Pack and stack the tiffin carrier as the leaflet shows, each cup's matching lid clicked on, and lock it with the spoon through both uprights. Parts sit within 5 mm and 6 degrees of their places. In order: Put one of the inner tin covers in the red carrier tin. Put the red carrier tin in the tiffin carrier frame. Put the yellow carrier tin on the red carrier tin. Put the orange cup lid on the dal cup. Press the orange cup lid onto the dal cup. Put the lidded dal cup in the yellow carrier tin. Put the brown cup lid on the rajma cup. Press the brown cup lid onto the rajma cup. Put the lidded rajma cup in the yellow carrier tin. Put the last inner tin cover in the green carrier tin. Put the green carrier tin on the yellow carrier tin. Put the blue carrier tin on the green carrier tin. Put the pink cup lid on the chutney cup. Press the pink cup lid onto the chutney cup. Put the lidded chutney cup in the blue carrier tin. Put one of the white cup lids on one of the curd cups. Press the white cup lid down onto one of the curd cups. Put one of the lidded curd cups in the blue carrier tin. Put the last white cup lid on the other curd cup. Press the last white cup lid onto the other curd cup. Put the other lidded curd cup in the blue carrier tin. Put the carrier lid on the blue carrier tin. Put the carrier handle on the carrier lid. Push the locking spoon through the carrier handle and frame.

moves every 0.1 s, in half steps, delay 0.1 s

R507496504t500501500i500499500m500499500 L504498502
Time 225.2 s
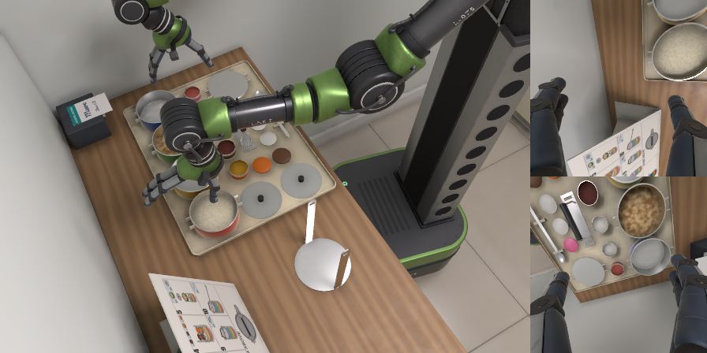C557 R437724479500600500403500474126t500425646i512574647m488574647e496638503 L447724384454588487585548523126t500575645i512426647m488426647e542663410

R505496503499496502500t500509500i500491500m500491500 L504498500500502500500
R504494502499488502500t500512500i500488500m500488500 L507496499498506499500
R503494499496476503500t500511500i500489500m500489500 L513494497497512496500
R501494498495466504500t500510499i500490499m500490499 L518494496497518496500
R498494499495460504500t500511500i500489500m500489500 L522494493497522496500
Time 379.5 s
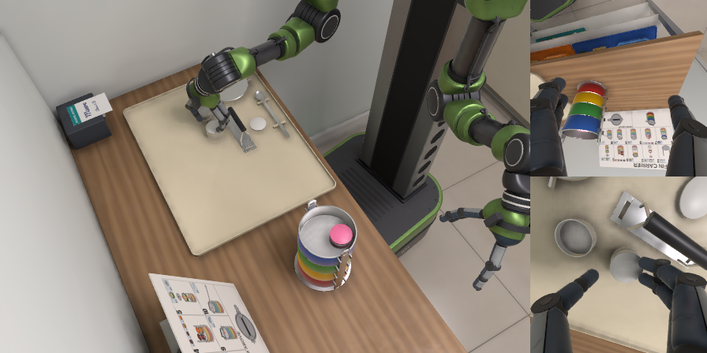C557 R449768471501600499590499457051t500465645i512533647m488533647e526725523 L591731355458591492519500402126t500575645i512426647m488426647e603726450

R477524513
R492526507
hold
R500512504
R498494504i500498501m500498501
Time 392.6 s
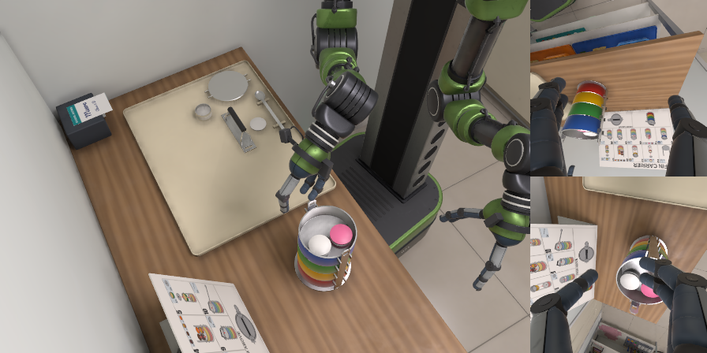C557 R507714379479595479571530564053t500464645i512534647m488535647e534708477 L591731355458591492519500402126t500575645i512426647m488426647e603726450

R462530622509544491500
R465540621507544490500
R466548619507544490500
R468552619506544492500
R469558617505544491500
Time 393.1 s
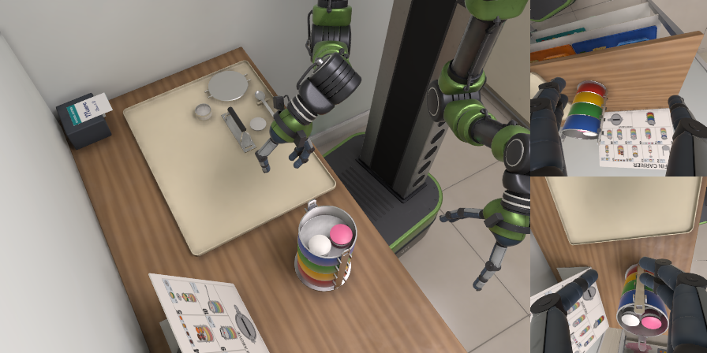C557 R499723408482598492591520536053t500464645i512534647m488535647e532717492 L591731355458591492519500402126t500575645i512426647m488426647e603726450

R472560616505544491500
R472564616505544491500
R475564615503544490500
R475566613503544490500
R476566612503544490500
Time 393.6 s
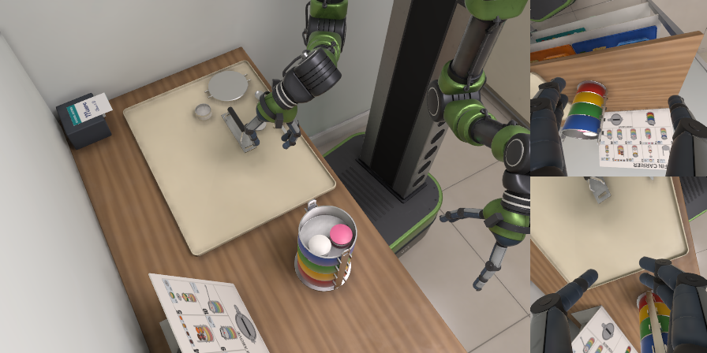C557 R494736430487599498599513507053t500464645i512534647m488535647e531722506 L591731355458591492519500402126t500575645i512426647m488426647e603726450

R475566611501544489500
R475568611500544491500
R475568611498544490500
R475568611498544490500
R472568611498544490500
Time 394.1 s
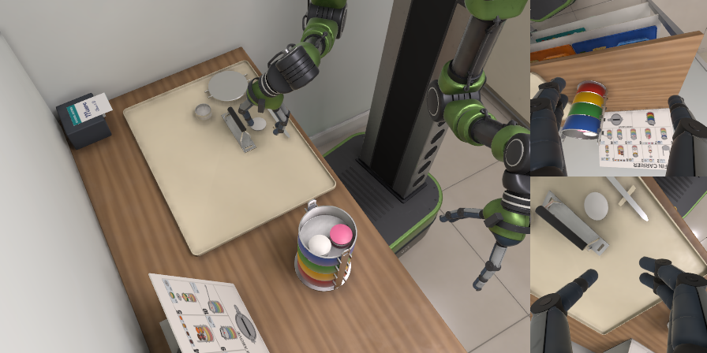C557 R488752457495600501595505471053t500464645i512534647m488535647e534726528 L591731355458591492519500402126t500575645i512426647m488426647e603726450

R472566607497542492500
R474558595497536492500
R481548576498528495500
R489530548499516497500
hold
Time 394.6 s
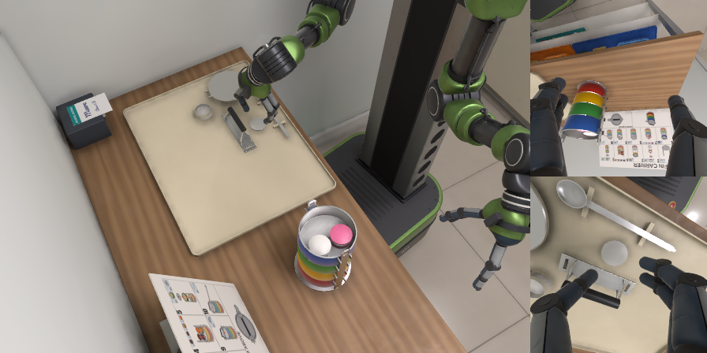C557 R484764475501600499586499448053t500464645i512534647m488535647e539726539 L591731355458591492519500402126t500575645i512426647m488426647e603726450

hold
hold
R500518500
R499536502
R501548503
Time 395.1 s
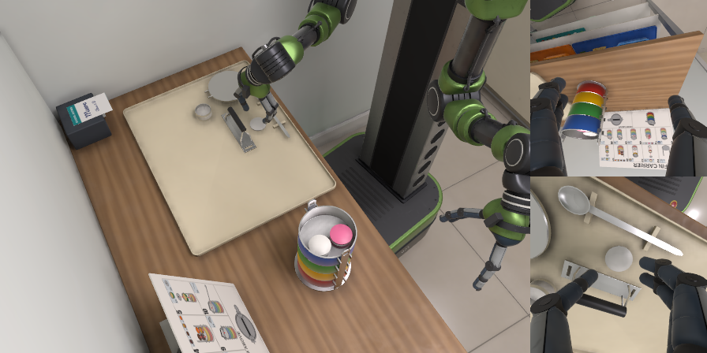C557 R483767476501600499585499447053t500464645i512534647m488535647e540726541 L591731355458591492519500402126t500575645i512426647m488426647e603726450

R501548503
R502544501
R502538501
R502526501
hold
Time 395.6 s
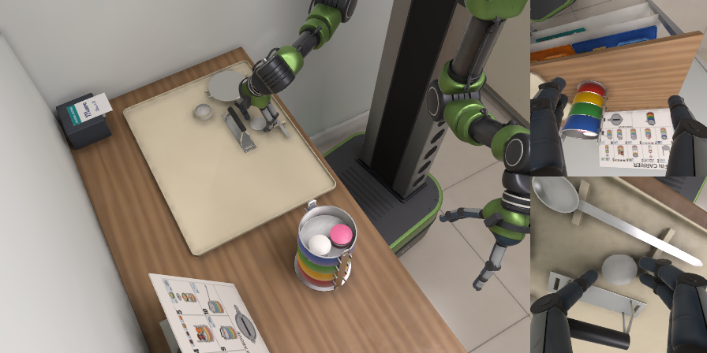C557 R483776476501600499585499447053t500464645i512534647m488535647e541726542 L591731355458591492519500402126t500575645i512426647m488426647e603726450

Ri500501500
Rt500505500i500495500m500495500
hold
hold
Rt500505500i500495500m500495500
Rm500495500
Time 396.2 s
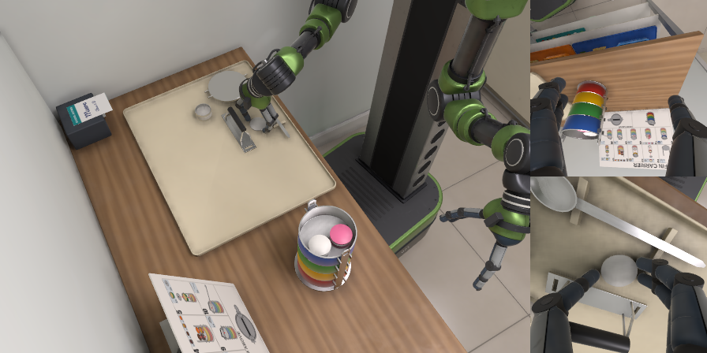C557 R483777476501600499585499447046t500467645i512529647m488531647e541726542 L591731355458591492519500402126t500575645i512426647m488426647e603726450

Rt500505500i500496500m500495500
Rt500500501i500499500m500499500
Rt500503499i500497499m500499499
Rt500504499i500496499m500498499
Rt500505499i500495499m500497499
Ri500496500
R501502503
R501496503
R501490503
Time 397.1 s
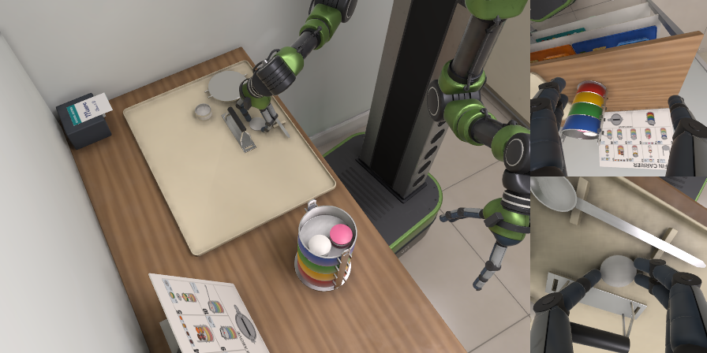C557 R483777476501600499585499447041t500469645i512527646m488528646e541726542 L591731355458591492519500402126t500575645i512426647m488426647e603726450

R501476503
R501458503
R495440504
R485424508
R469420511
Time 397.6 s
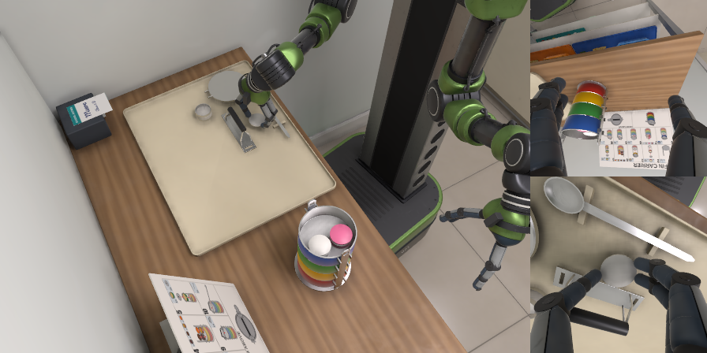C557 R483769477501600499585499447041t500469645i512528647m488528646e540726541 L591731355458591492519500402126t500575645i512426647m488426647e603726450

R456426516
R437442522
R419458526
R405476528
R394492527
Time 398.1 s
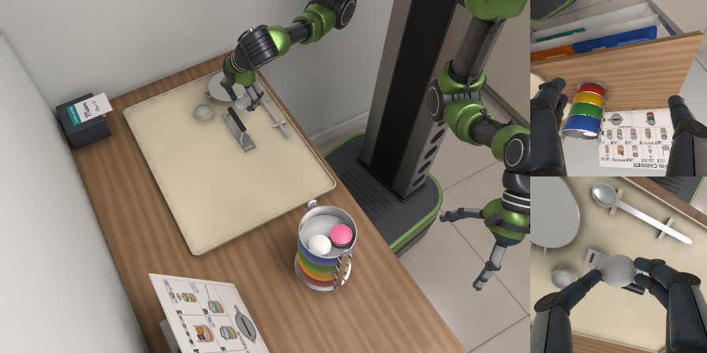C557 R472756480501600499585498447041t500469645i512528647m488528646e538726536 L591731355458591492519500402126t500575645i512426647m488426647e603726450

R390510522
R390526518
R402538511
R422544507
R449536503
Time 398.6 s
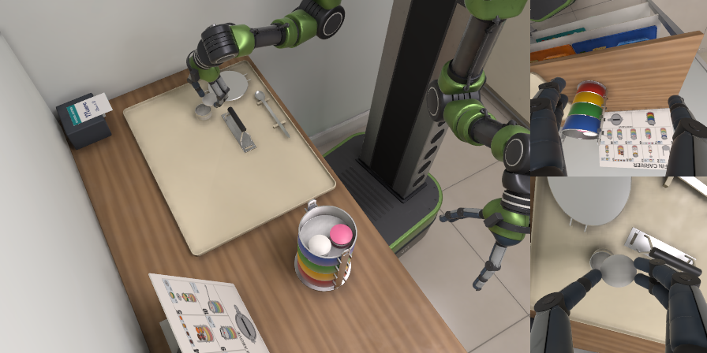C557 R449759485502600499585498447041t500469645i512528647m488528646e528726527 L591731355458591492519500402126t500575645i512426647m488426647e603726450

R475522501
hold
hold
hold
hold
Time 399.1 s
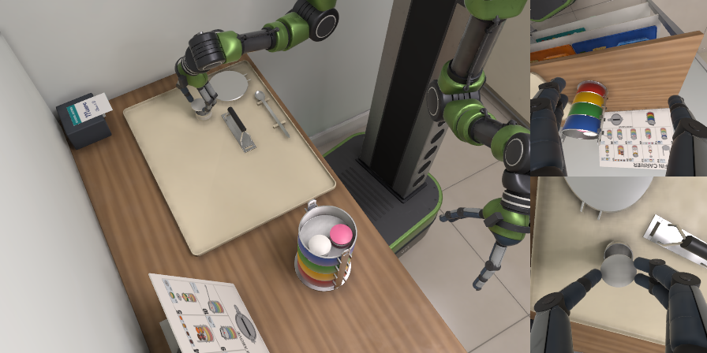C557 R442763485501600499585499447041t500469645i512528647m488528646e525725525 L591731355458591492519500402126t500575645i512426647m488426647e603726450

R504510505
R507520508
R508526511
R506526510
R505524507
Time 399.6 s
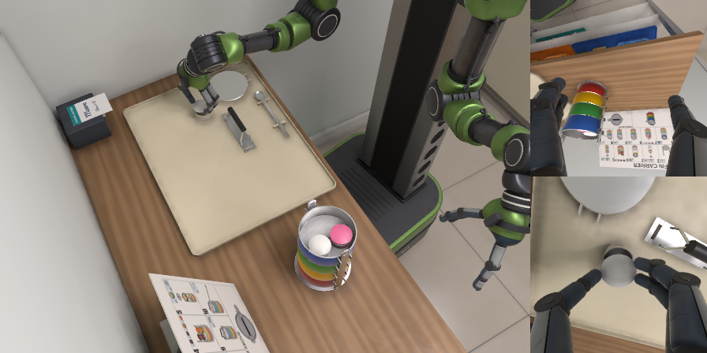C557 R443766486501600499585499447041t500469645i512528647m488528646e527726526 L591731355459591492519500402126t500575645i512426647m488426647e603726450

R503522504
R501514503
hold
hold
Ri500495499
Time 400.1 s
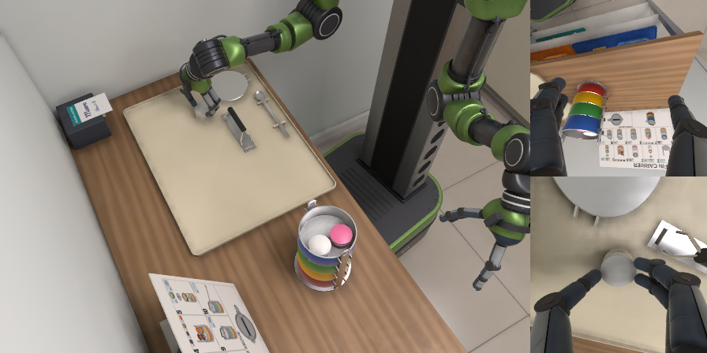C557 R443770486501600499585499447041t500469645i512528647m488528646e528726527 L591731355459591492519500402126t500575645i512426647m488426647e603726450

hold
Rt500503500i500496499m500498500
Rt500501500i500499500m500499500
Rt500499500i500501500m500501500
Rt500498500i500503500m500502500
Rt500497500i500504500m500504500
Rt500497500
Rt500498500i500504500m500503500
Rm500502500
R501496503m500502500
R491484509
R477474518
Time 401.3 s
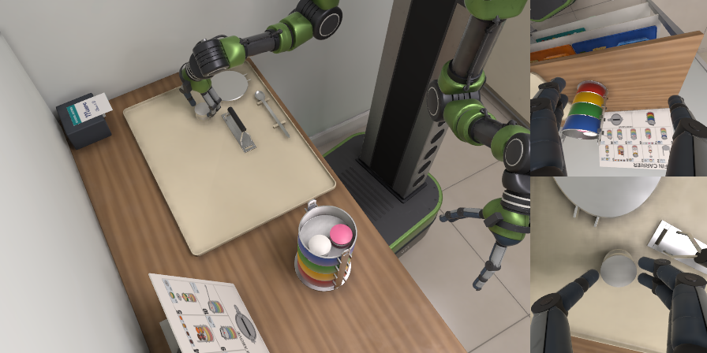C557 R443770486501600499585499447050t500466645i512533647m488533646e528726527 L591731355459591492519500402126t500575645i512426647m488426647e603726450

R463480524502500501500
R460498525501500503500
R470518518
R486528511
R497522505i500499500
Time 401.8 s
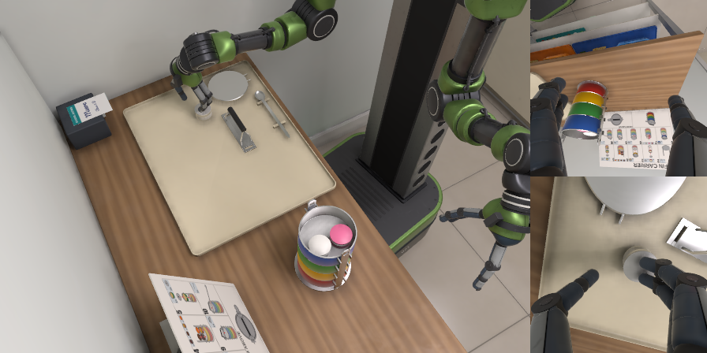C557 R436769491500600499585499447052t500466645i512536646m488535646e524725526 L591731355458591492519500402126t500575645i512426647m488426647e603726450

R501518503502500501500
R501502503i500497501m500498501
R502488501i500497501
R514484494i500496501
R530484486i500498500
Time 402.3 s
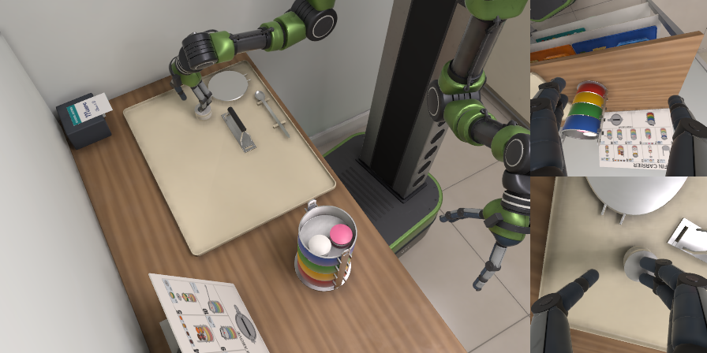C557 R436768491501600500585499447051t500466645i512534647m488534647e524725526 L591731355459591492519500402126t500575645i512426647m488426647e603726450

R541488481500500500500
R540494480i500501500
R525496486
R513500493498500499500m500501500
hold
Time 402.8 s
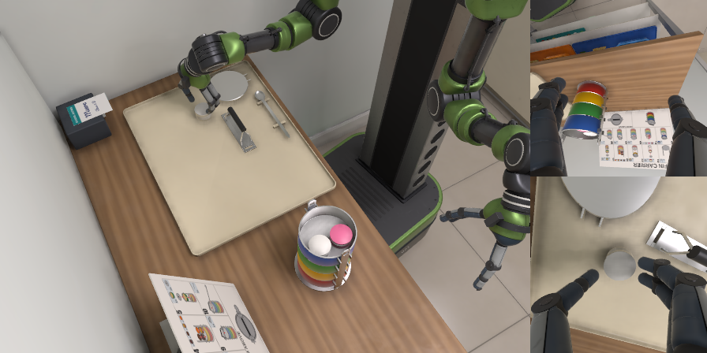C557 R443766487501600500585499447050t500466645i512533647m488533647e527726527 L592731355458591492519500402126t500575645i512426647m488426647e603726450

hold
hold
R501508503
R499516502
R498524504
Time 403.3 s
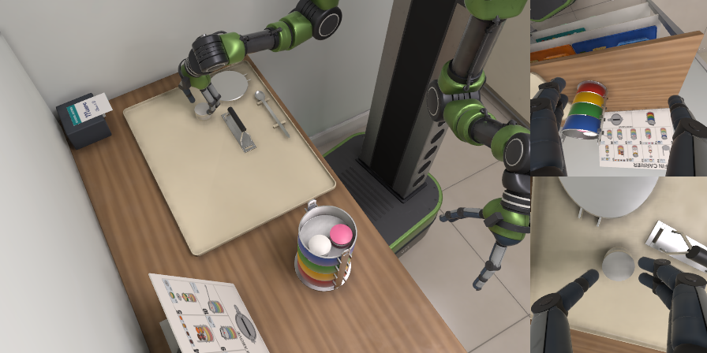C557 R443768487501600499585499447051t500466645i512533647m488534647e527726527 L591731355458591492519500402126t500575645i512426647m488426647e603726450

R499522502
R501516503
hold
hold
hold
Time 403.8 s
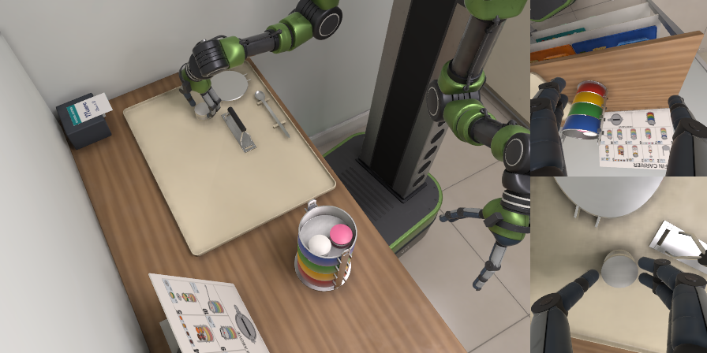C557 R443771487501600499585499447051t500466645i512533647m488534647e528726527 L591731355458591492519500402126t500575645i512426647m488426647e603726450

Rt500505500i500495500m500495500
hold
Ri500495500m500495500
Rt500505500i500495500m500495500
Rt500502499i500498499m500498499
Rt500506499i500496499m500495499
Rt500508498i500494498m500493498
hold
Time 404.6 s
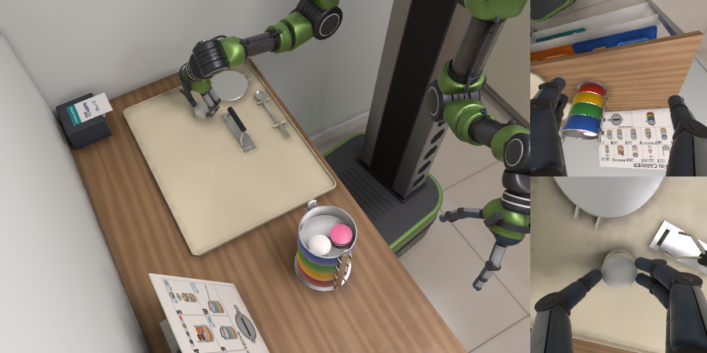C557 R443771487501600499585499447041t500470645i512529647m488529647e528726527 L591731355459591492519500402126t500575645i512426647m488426647e603726450

R502496501t500509498i500493498m500493498
R502492501i500493499
R502482501
R503468499
R510454489
R521442473
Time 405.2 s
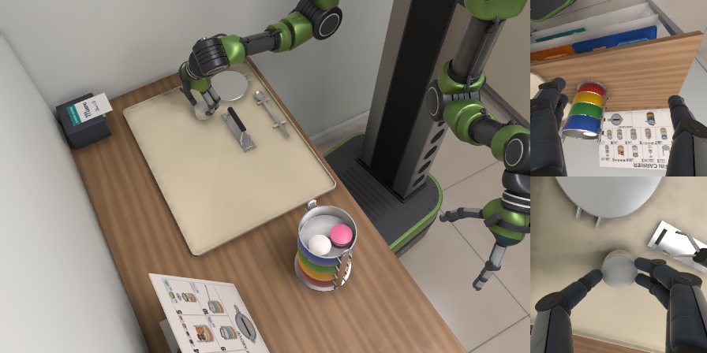C557 R443769487501600499585499447040t500471645i512528647m488528646e527726527 L591731355459591492519500402126t500575645i512426647m488426647e603726450

R530440459
R534442452
R529454461
R518472478
hold
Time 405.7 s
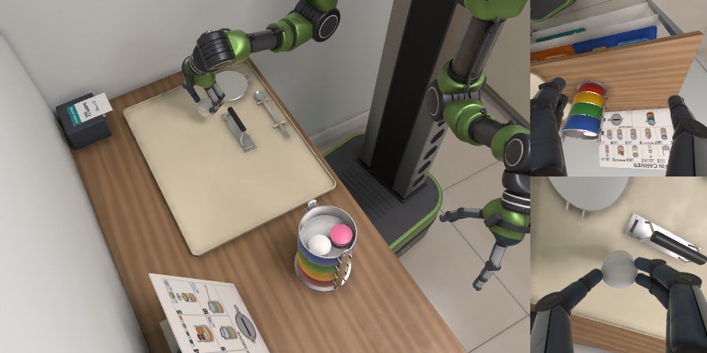C557 R448757479500600499585499447040t500471645i512528647m488528646e526725524 L591731355459591492519500402126t500575645i512426647m488426647e603726450

hold
hold
R514490478501496498500
R528478449501490498500
R542466418500484500500
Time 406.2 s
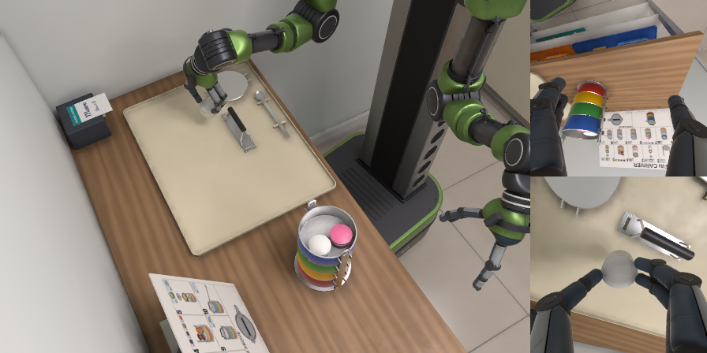C557 R451754474501600500586499449040t500471645i512528647m488528646e525725522 L591731355459591492519500402126t500575645i512426647m488426647e603726450

R549458404500480500500
R551454396498480499500
R552452394498480499500
R551452391498480499500
R550452391498478499500
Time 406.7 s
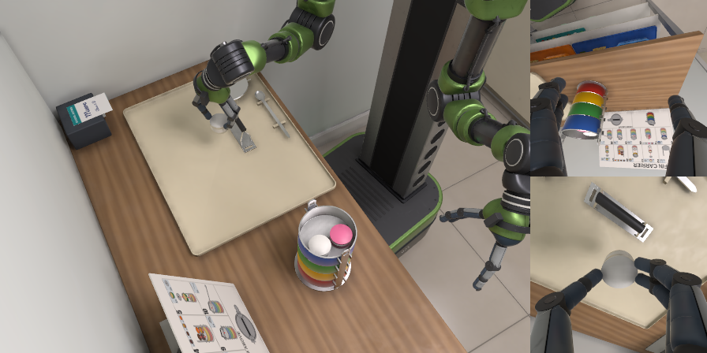C557 R460746454501600500592499461040t500471645i512528647m488528646e522723514 L591731355459591492519500402126t500575645i512426647m488426647e603726450

R550452391498480499500
R550454391498480499500
R551454391500480500500
R551454391500480500500
R551454391498480499500
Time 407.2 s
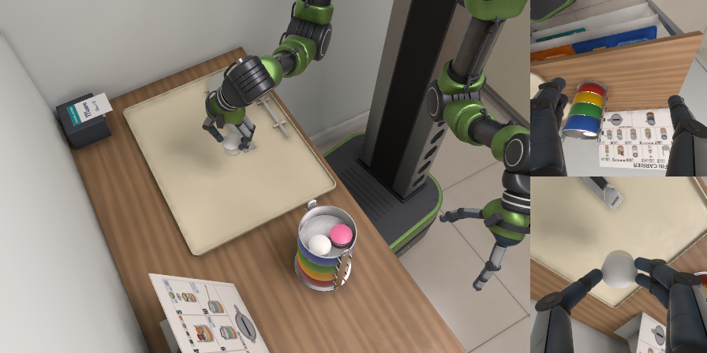C557 R472735426501600500597499477040t500471645i512528647m488528646e519716494 L591731355459591492519500402126t500575645i512426647m488426647e603726450

R553456392498480499500
R555458393498480499500
R555458393498478499500
R557460394498478499500
R559462393497478501500
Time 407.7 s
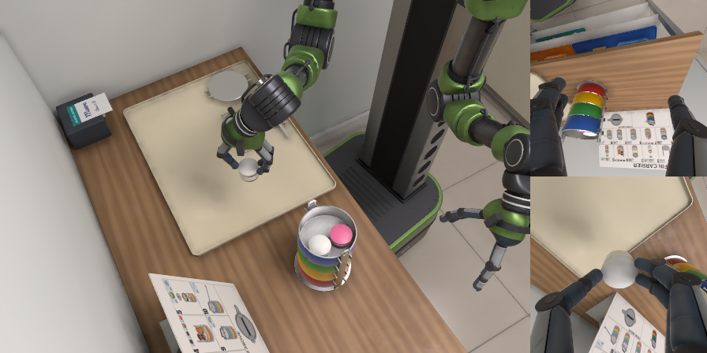C557 R482727404502600500600498491040t500471645i512528647m488528646e520708480 L591731355459591492519500402126t500575645i512426647m488426647e603726450

R565464396497478501500
R568468398497476501500
R573470402498474499500
R579476408498472499500
R582482423498472499500
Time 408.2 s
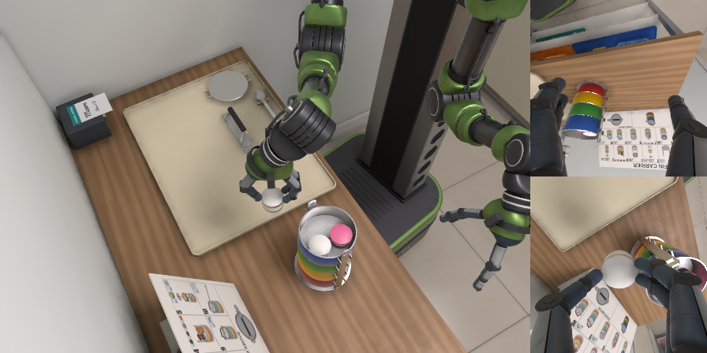C557 R498720378501600500599499512040t500471645i512528647m488528646e526693461 L591731355459591492519500402126t500575645i512426647m488426647e603726450

R581492443498472499500
R579502469498472499500
R576510492498474499500
R567514514497476501500
R555518528497480501500
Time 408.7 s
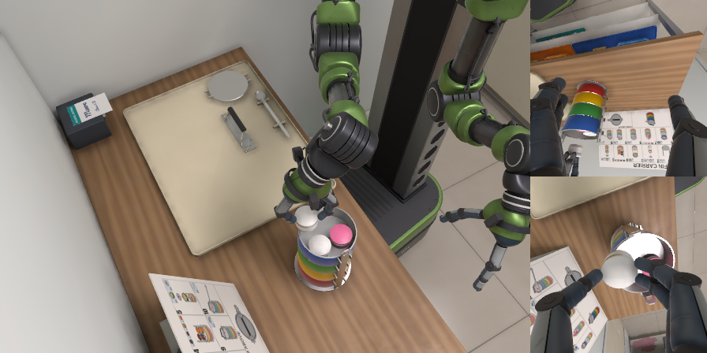C557 R514720370502600501595498530040t500471645i512528647m488528646e532689458 L591731355458591492519500402126t500575645i512426647m488426647e603726450

R535514527498486499500
hold
R505500507
hold
hold
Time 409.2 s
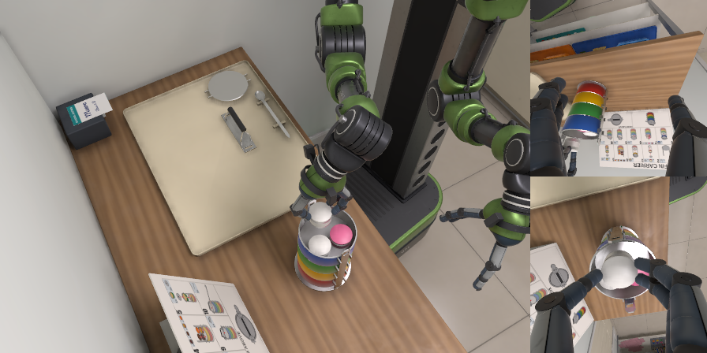C557 R519722374502600500593499538040t500471645i512528647m488528646e535695462 L591731355458591492519500402126t500575645i512426647m488426647e603726450

R501514503500498500500
R498530504
R498540504
R498536504500498500500
R498534504
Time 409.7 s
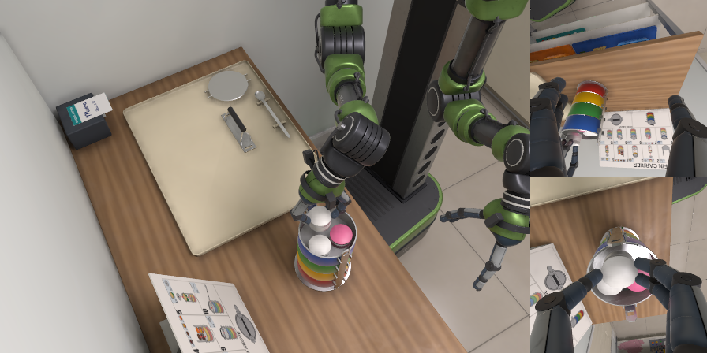C557 R519727374502600500592498538040t500471645i512528647m488528646e535696463 L591731355458591492519500402126t500575645i512426647m488426647e603726450

R498532504
R501532503
R501528503
R501518503
hold
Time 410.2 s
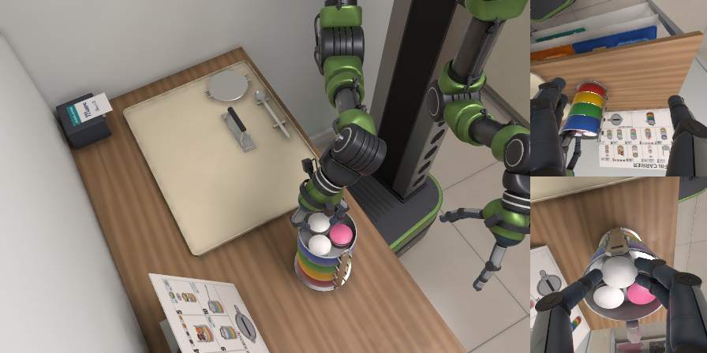C557 R519735374502600500592498539040t500471645i512528647m488528646e535698465 L591731355458591492519500402126t500575645i512426647m488426647e603726450

hold
hold
Rt500505499i500496499m500497500
Rt500501500i500499500m500499500
Rt500499500i500501500m500501500
Rt500498500i500502500m500501500
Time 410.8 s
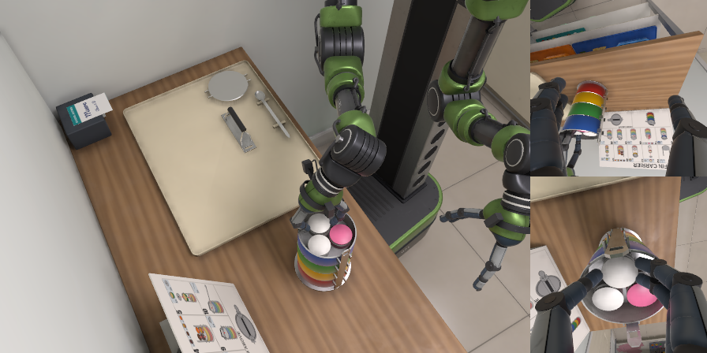C557 R519735374502600500592498539042t500470645i512529647m488530647e535698465 L591731355458591492519500402126t500575645i512426647m488426647e603726450

Ri500501500
hold
R501494503t500499500
R501484503i500501500
R499472502498502504500t500502500i500498499m500498499
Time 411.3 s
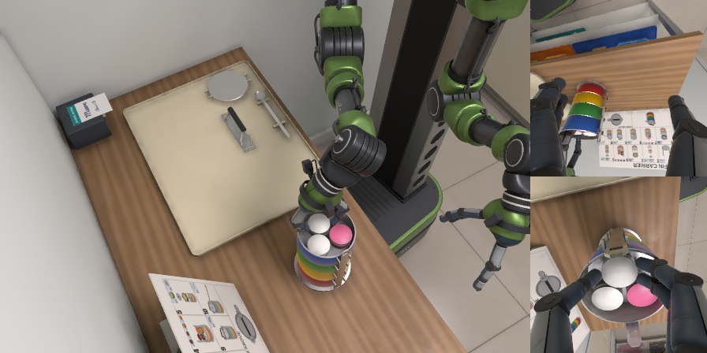C557 R519735374502600500592498539044t500469645i512530647m488530647e535698465 L591731355458591492519500402126t500575645i512426647m488426647e603726450

R497468501495504511500t500508499i500493499m500494499
R494474499492506520500t500514497i500489498m500489498
R490484497489506530500t500501500i500499500m500499500
R485492494487508534500t500495502i500503501
R478496491489508530500t500492502m500505501
